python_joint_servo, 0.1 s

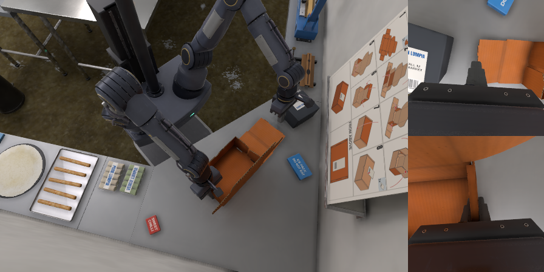R joints -33 37 -27 103 -13 26 16, 537 -131 27, 37 3 -93, 7 -100 0, 9. L joints -10 21 -17 97 -11 49 2, 505 270 94, 22 -7 -97, 5 -100 8, 0. Torso joints 406. Base. Camera 649 -256 948, -32 26 -91, 66 75 -2
right.servo_j([-0.572, 0.646, -0.478, 1.794, -0.223, 0.450, 0.274])
right.gripper.move(0.009)
left.servo_j([-0.173, 0.366, -0.300, 1.694, -0.195, 0.850, 0.038])
left.gripper.move(0.000)
torso.move(0.406)
base.move(0.000, 0.000, 0.000)

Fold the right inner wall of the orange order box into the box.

right.servo_j([-0.576, 0.647, -0.482, 1.797, -0.225, 0.445, 0.278])
left.servo_j([-0.117, 0.463, -0.296, 1.651, -0.168, 0.847, -0.018])
